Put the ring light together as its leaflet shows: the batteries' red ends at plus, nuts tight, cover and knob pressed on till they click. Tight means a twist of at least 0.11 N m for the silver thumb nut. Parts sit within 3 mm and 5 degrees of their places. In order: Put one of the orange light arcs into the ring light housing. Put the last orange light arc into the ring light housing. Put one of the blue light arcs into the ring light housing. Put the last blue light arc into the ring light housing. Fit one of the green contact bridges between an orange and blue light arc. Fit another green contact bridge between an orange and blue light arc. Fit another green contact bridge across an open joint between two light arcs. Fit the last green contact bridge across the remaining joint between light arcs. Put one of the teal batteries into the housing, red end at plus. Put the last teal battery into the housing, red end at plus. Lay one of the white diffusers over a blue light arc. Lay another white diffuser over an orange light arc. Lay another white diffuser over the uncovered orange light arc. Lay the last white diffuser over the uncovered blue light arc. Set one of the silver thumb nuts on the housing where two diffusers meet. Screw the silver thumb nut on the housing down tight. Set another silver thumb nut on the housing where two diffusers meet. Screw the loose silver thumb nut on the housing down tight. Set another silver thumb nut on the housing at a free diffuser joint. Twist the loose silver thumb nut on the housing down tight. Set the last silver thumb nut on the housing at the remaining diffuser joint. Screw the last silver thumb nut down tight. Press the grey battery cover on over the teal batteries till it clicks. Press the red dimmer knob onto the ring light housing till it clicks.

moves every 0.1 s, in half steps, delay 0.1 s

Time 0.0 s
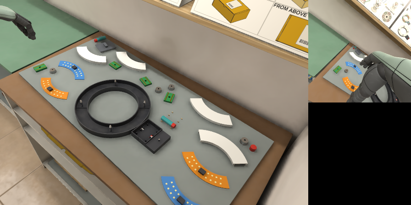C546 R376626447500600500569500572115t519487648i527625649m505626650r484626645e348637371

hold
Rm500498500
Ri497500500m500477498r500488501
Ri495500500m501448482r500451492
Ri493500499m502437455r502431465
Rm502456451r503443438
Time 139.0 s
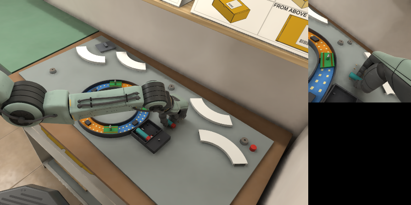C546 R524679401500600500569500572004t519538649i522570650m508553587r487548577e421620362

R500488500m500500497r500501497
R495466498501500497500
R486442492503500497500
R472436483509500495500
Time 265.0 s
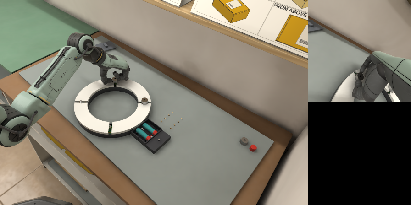C546 R469675450500600499579500562015t522532629i523581631m508552589r487549580e403641358

R500502500503436501500
R501500502501436502500
R501500504501436502500
R501500504501434502500
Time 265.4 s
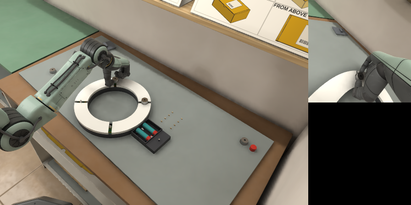C546 R469675451501600500540500592015t522532629i523581631m508552589r487549580e408640358

R501500502501434502500
R501500502501434502500
R500500500501434502500
R498500501499432503500
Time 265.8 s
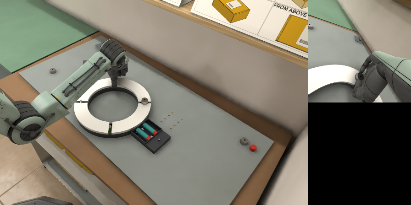C546 R469675451501600500489500599015t522532629i523581631m508552589r487549580e418635363

R499500503499432503500
R499498503499434503500
R498498501499434503500
R498498501499432503500
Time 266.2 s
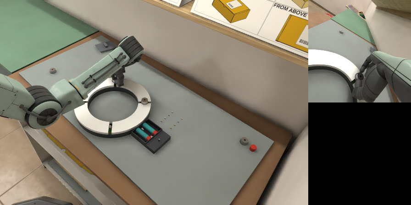C546 R468675452501600500441500581015t522532629i523581631m508552589r487549580e429626372

R498498501498432501500
R498498501498434501500
R497498499498436501500
R497498499500438500500
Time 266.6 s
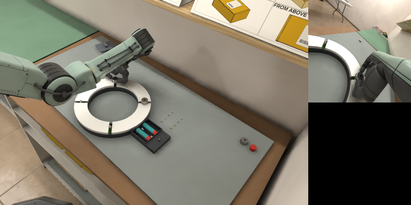C546 R468675452500600500409500541015t522532629i523581631m508552589r487549580e438612385

R498498501500446500500
R498498501498460501500
R498498501498474501500
hold
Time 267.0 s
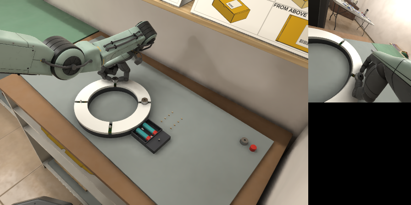C546 R467675452500600500400500505015t522532629i523581631m508552589r487549580e442600394

R500498500499498498500
hold
hold
R500500500500502500500t500503500i500497499
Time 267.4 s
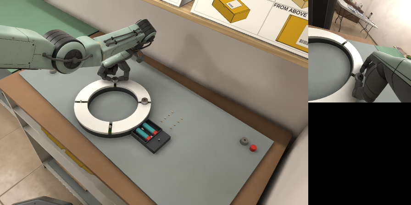C546 R467675452500600500400500502015t522532629i523581631m508552589r487549580e442600394

R500500500500504500500t500505500i501494499
R500500500500504500500i501495500
R500500500500504500500t500498500i500495500
R500500500500504500500i500495500
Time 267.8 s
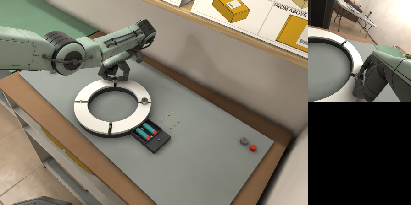C546 R468675452500600500400500505010t522534629i524576631m508552589r487549580e442601393

R500500500500506500500t500499500i500499500
R502500499500520500500t501504498i501497498m500500499r500500499
R502502499500536500500t501508497i501494496m500500496r500500496
R502500499500550500500t501510496i501491495
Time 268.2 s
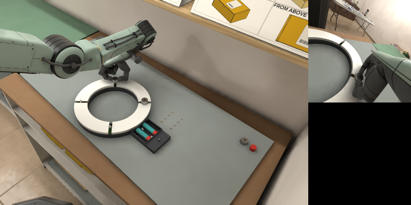C546 R468675452500600500401500517009t522534628i524574630m508552589r487549579e440607389

R502500499500560500500m500500496r500500496
R502500499502564499500t501509497i502489496m500500496r500500497
R501500497502566499500m500500496r500500497
R501500497500566500500m500500496r500501497
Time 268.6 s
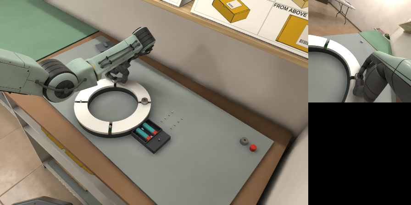C546 R468675452500600500419500559008t522536629i524574631m508552583r487549574e433621377

R501502497500566500500
R501502497502566499500m500500496r500501497
R501502497502568499500
R499502498500568500500m500501497r500501497
